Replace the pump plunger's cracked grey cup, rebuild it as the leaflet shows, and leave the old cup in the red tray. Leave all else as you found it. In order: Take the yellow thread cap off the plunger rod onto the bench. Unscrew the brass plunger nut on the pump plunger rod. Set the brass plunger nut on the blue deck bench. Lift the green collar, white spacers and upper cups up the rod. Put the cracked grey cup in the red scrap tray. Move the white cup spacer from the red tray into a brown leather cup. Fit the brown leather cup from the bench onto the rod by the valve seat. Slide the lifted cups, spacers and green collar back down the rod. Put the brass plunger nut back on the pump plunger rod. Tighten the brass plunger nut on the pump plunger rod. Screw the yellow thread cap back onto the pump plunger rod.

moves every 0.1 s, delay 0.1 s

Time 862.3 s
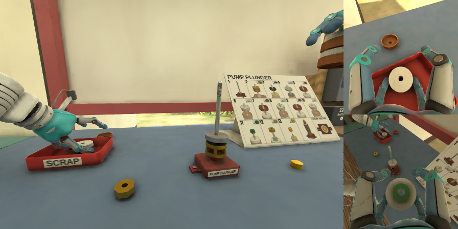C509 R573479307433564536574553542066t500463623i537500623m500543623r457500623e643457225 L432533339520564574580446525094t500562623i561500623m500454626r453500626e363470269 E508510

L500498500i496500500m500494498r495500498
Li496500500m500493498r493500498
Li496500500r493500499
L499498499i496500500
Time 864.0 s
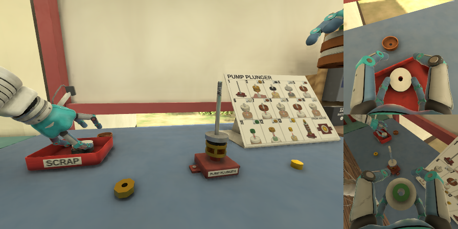C509 R573478307433564536574553542066t500463623i537500623m500543623r457500623e643457225 L432530339520564574580445526070t500541623i541500623m500458623r458500623e363468268 E508510

Lt500492498i486500497m500515497r515500497
Lt500484496i475500493m500527493r526500493
Lt500481495i473500490m500532489r531500489
Lt500505501i510500502m500501500r501500500
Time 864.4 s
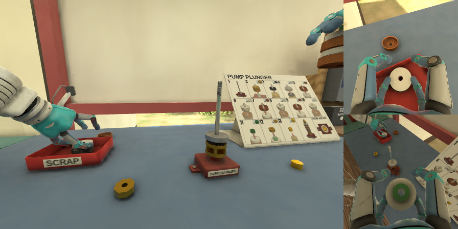C509 R573478307433564536574553542066t500463623i537500623m500543623r457500623e643457225 L432530339520564574580445526056t500530621i524500619m500461623r461500623e363468268 E508510

Lt500512503
Lm500501500
Lm500503500r503500500
Lm500504500r504500500
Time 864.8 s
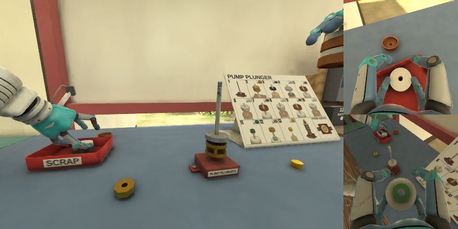C509 R573478307433564536574553542066t500463623i537500623m500543623r457500623e643457225 L432530339520564574580445526066t500538623i536500623m500459623r459500623e363468268 E508510

L500498499m500505500r505500500
L500493499
L500487499m500506499r506500499
L500480499
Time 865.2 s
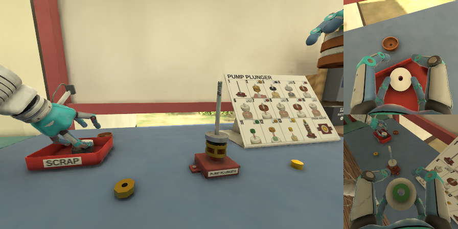C509 R573478307433564536574553542066t500463623i537500623m500543623r457500623e643457225 L432527339520564574580445526066t500538623i538500623m500459624r459500623e363467268 E508510

L500474501m500506499r506500499
L498470507m500507499r506500499
L496470514r507500499
L495480519
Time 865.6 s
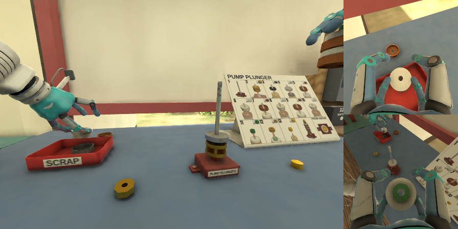C509 R573478307433564536574553542066t500463623i537500623m500543623r457500623e643457225 L431515343520564574580445526066t500538623i538500623m500459623r459500623e363462265 E508510

L495492522m500508499r508500499
L494506527500501501500
L493514530
L494516524m500509499r509500499
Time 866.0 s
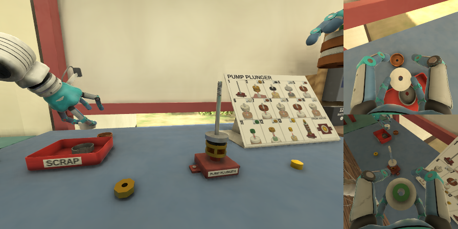C509 R573478307433564536574553542066t500463623i537500623m500543623r457500623e643457225 L429518353520565574580446525066t500538623i538500623m500459623r459500623e365464270 E508510

L496513515501501500500m500509498e505504509
L498506506e503502505
L499500501m500510498
Lr510500498
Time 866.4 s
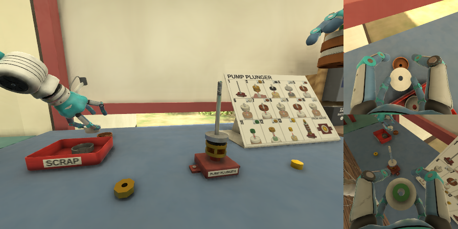C509 R573479307433564537574553542066t500463623i537500623m500543623r457500623e643457225 L428522358521564574580446524065t500538623i538500623m500460623r459500623e366466272 E508510

hold
Lr511500498
Lm500510498
hold
L501498503m500511498r511500498
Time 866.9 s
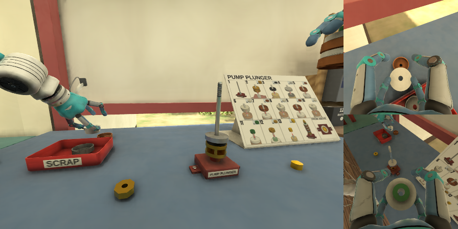C509 R573479307433564536574553542066t500463623i537500623m500543623r457500623e643457225 L428522358521564574580446524065t500538623i538500623m500460623r460500623e366466272 E508510

L503499510
L506500517r512500498
L508501522
L508505521m500512498
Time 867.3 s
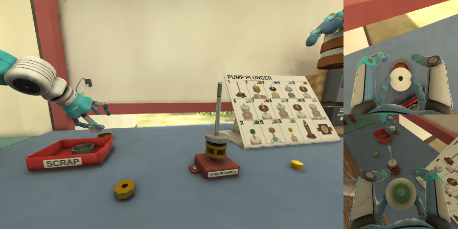C509 R573479307433564536574553542066t500463623i537500623m500543623r457500623e643457225 L430523365521564574580446524065t500538623i538500623m500460623r460500623e370468278 E508510

L505512516r513500498
L502515508
L501512502
L500509500m500513498
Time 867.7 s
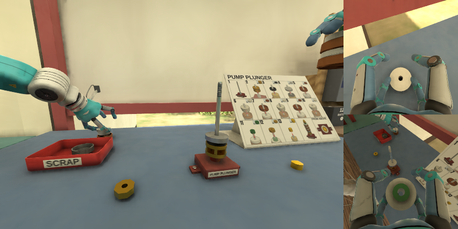C509 R573479307433564536574553542066t500463623i537500623m500543623r457500623e644457225 L431529369521564574580446525065t500538623i538500623m500460623r460500623e372472282 E508510

L500507499e502503503
L500505499t500509500i509500500m500504499r504500499e501501502
L500501499500500501500t500518501i518500501m500493501r493500501e501500501
L500499499t500521500i522500500m500484501r484500501e500500501
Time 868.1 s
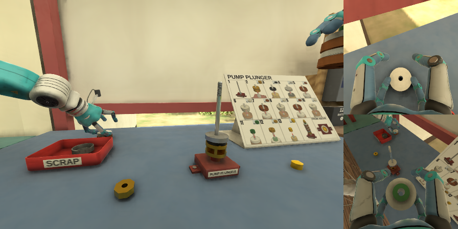C509 R573479307433564536574553542066t500463623i537500623m500543623r457500623e643457225 L431531369520564574581446524075t500547623i546500623m500458623r459500623e373473283 E508510

Lt500515500i516500500m500481501r481500501
Lm500485499r485500499
hold
Lr496500499
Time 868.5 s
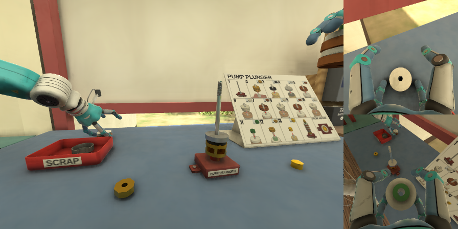C509 R573478307433564536574553542066t500463623i537500623m500543623r457500623e643457225 L432531369520564574581447525109t500562623i561500623m500439623r440500624e373472283 E508510

hold
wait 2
L500497499t500493500i496500500m500505500r504500500
hold
Lt500495500i496500500m500505500r504500500
